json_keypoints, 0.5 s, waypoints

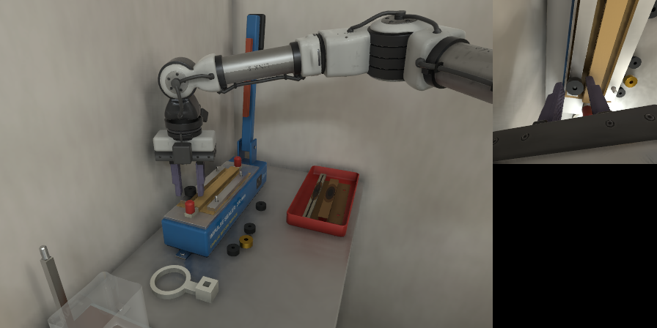R 837 75 95, 0 0 -100, -72 -69 0, 34. Base. Camera 345 405 428, 64 -64 -43, -71 -71 0
{"arm": {"points": [836.6, 75.6, 214.9, 855.9, 94.1, 94.9, 817.3, 56.8, 94.9]}, "base": [0.0, 0.0, 0.000]}

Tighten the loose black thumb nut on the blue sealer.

{"arm": {"points": [836.7, 75.7, 214.9, 848.4, 87.5, 94.9, 824.8, 63.4, 94.9]}}
